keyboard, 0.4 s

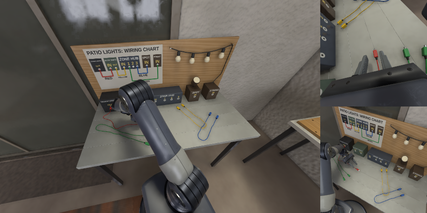R -95 596 485, 73 68 6, 7 1 -100, 36. Camera 660, -1 70 71, 100 1 0

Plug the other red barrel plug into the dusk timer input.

> d1 f6 s1 e1
